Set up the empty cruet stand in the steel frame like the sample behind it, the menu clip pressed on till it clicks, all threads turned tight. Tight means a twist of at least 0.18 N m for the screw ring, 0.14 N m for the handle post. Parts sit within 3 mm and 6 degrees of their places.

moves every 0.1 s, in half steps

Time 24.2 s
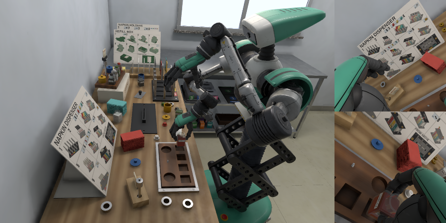C532 R527664454500600499400500491035t515521624i524571625m507571625r490542556l478541551e545629541 L520589435501600500600499510096t515512623i521394624m504394625r487393622l472396602e577587374

R500520500
hold
R500500500
hold
R500500500502500500500
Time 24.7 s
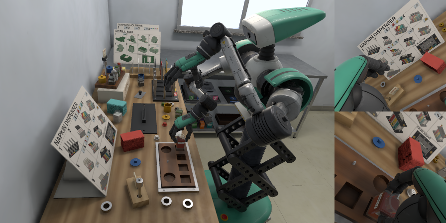C532 R527667453500600499400499491035t515521624i524571625m507571625r490542556l478541551e546630541 L520589435501600500600499510096t515512623i521394624m504394625r487393622l472396602e577587374

R500500500
R498502498504500499500
R498506500
R500510500
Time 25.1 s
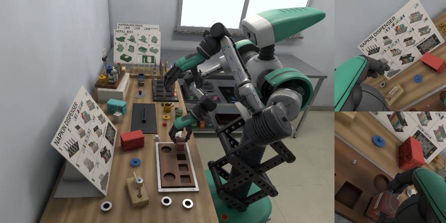C532 R526668453500600501400500491035t515521624i524571625m507571625r490542556l478541551e546630541 L520589435501600500600499510096t515512623i521394624m504394625r487393622l472396602e577587374

R502512500
R500510500
R500510500
R500510500
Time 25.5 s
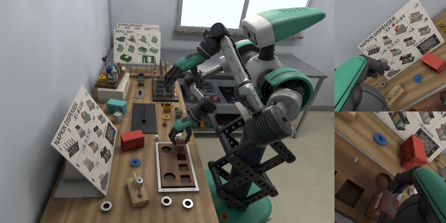C532 R526670453500600501400500491035t515521624i524571625m507571625r490542556l478541551e546631541 L520589435501600500600499510096t515512623i521394624m504394625r487393622l472396602e577587374

R502510500
R502510500
R500512502
R500508502
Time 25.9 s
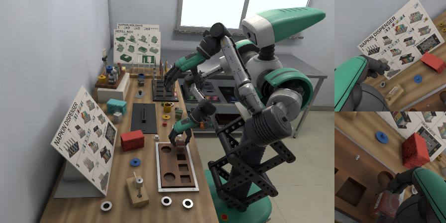C532 R526673454500600501400500491035t515521624i524571625m507571625r490542556l478541551e547632541 L520589435501600500600499510096t515512623i521394624m504394625r487393622l472396602e577587374

R500504500
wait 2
Rr500501500
R500500500500502500500t501508499i499496500m500496499
Rt500499500i500501500m500500501r500499500
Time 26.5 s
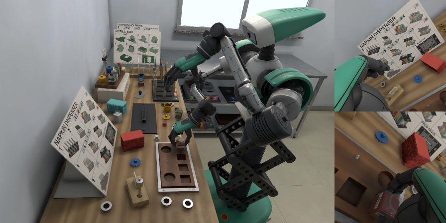C532 R526673453500600501400500492035t515521624i523571625m507571625r490543556l478541551e547632541 L520589435501600500600499510096t515512623i521394624m504394625r487393622l472396602e577587374

Rm500501500r500499500
Rt500499500i500502500m500502500
Rt500498500i500502500m500502499
Rt500497500i500503500m500503500
Rt500495500i500506500m500506500r500498502l501498502
Rr500499506l500498505
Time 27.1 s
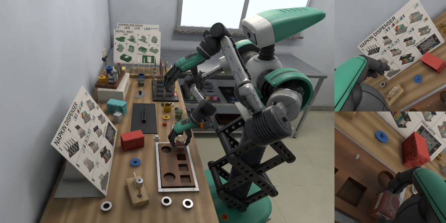C532 R526673453500600501400500492045t515516624i523576625m507576625r490541557l479541551e547632541 L520589435501600500600499510096t515512623i521394624m504394625r487393622l472396602e577587374

Rt500498500r500500505l500499504
Rr500500503l500500503
R500484500r500500502e494490499
R500464500t500499500i500501500m500501500r500500502l500500502e490482497
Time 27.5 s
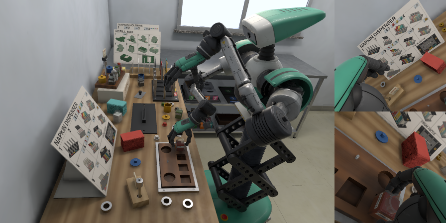C532 R526672453500600501400500492050t515514624i523579625m507579625r490541562l478539556e547632541 L520589435501600500600499510096t515512623i521394624m504394625r487393622l472396602e577587374

R500438502500498500500t500496500i500504500m500504500r500500502e486476498
R501420508500492500500r500500502l500500502e484472504
R501430538500482500500r500500502e486476544
R502454576500470500500r500500502l501500502e493480596
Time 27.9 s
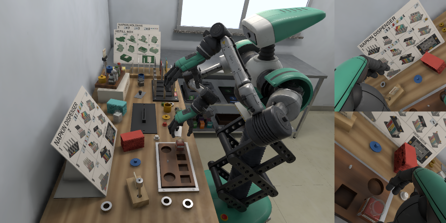C532 R527660455500600501401500488057t515511624i523583625m507583625r490541564l478539558e544626544 L520589435501600500600499510096t515512623i521394624m504394625r487393622l472396602e577587374

R502478607500458500500e509484642
R503490623500446500500e531476669
R503496627500440498500e557466680
R507498624500436498500e578454675
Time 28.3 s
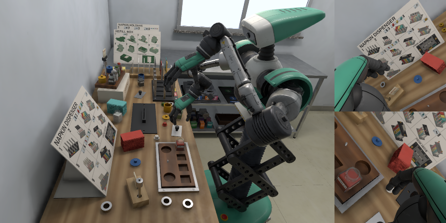C532 R527656480499600501412499453058t515510624i523583625m507583625r490541566l479539559e550622576 L520589435501600500600499510096t515512623i521394624m504394625r487393622l472396602e577587374

R507498622500434498500
R507502622500434498500
R503502625500438498500
R503504627500440498500
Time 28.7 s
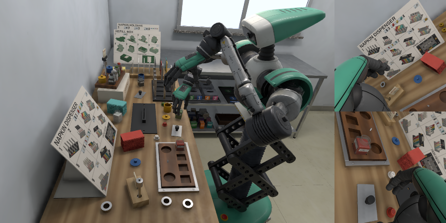C532 R529656505499600501442500418058t515510624i523583625m507583625r490541566l479539559e571609605 L520589435501600500600499510096t515512623i521394624m504394625r487393622l472396602e577587374

R502508619498448498500
R500514605498458498500
R500524573500472498500
R499530538500484498500
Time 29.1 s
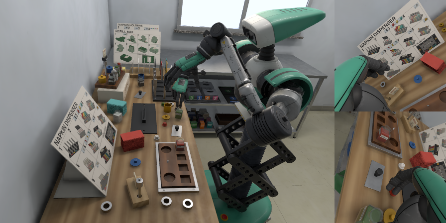C532 R529658525499600500470499405058t515510624i523583625m507583625r490541566l479539559e587600614 L520589435501600500600499510096t515512623i521394624m504394625r487393622l472396602e577587374

R500526512500492498500
hold
R500502500
hold
hold
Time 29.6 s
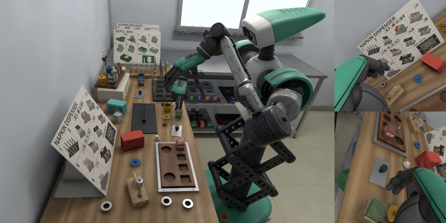C532 R529661527500600499473499404058t515510624i523583625m507583625r490541566l479539559e587600614 L520589435501600500600499510096t515512623i521394624m504394625r487393622l472396602e577587374

R498510500
R498522500
R498540502
R498552502t500502500i500499500m500498500
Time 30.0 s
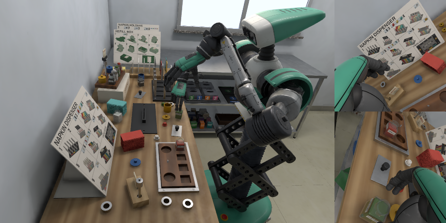C532 R529664527500600500473499404058t515510624i523583625m507583625r490541566l479539559e587602613 L520589435501600500600499510096t515512623i521394624m504394625r487393622l472396602e577587374

R500552500t500505500i500495500m500495500
R502538500
R500522502t500505500i500495500m500495500
R500508500t500504500i500495500m500495500
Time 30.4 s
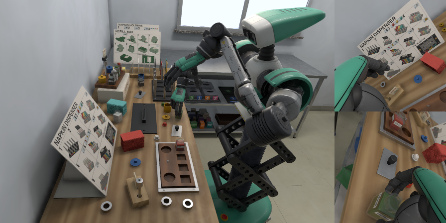C532 R528674527500600500473500404049t515515624i523579626m507579625r490541566l479539559e586604613 L520589435501600500600499510096t515512623i521394624m504394625r487393622l472396602e577587374

Rt500504500i500495500m500495500
Rt500504500i500495500m500495500
Rt500504500i500495500m500495500
Rt500504500i500495500m500495500
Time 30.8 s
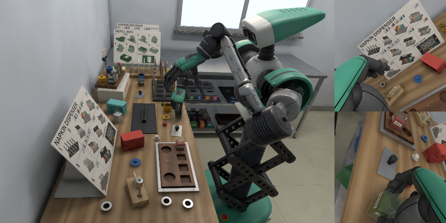C532 R528674527500600500473499404038t515519625i523572626m507572626r490541566l479539559e586604613 L520589435501600500600499510096t515512623i521394624m504394625r487393622l472396602e577587374

Rt500502500i500499500m500499500
Rt501509498i500497499m499497498r500500499l500500499
Rt501516496i499494498m499494497r500500497l500500497
Rt501518496i499492498m500492497
R500498500i499490498m500491498r500500497l501500497
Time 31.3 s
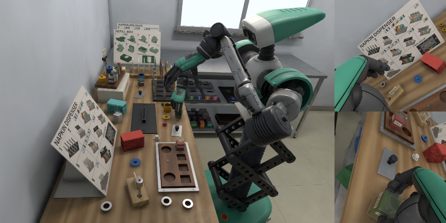C532 R528674527500600500473499404035t515521624i523571625m506571625r490541563l479540557e586604613 L520589435501600500600499510096t515512623i521394624m504394625r487393622l472396602e577587374

R500486498502502500500r500500497
R501470494502506500500l501501498
R500458468500512500500i499491498r500500497l500500498
R499452436500518500500
